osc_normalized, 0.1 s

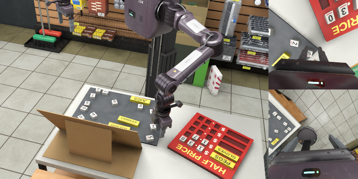R 463 -202 331, 0 0 -100, 0 -100 0, 110. L 403 521 63, -1 0 -100, 31 95 0, 35. Base. Camera 1156 1171 1084, -52 -59 -62, -77 63 5

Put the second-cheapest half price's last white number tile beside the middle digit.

[0.000, 0.000, 0.000, 0.000, 0.000, 0.000, -1.00, 0.058, -0.044, 0.000, 0.000, -0.003, -0.062, 0.37, 0.000, 0.000, 0.000]
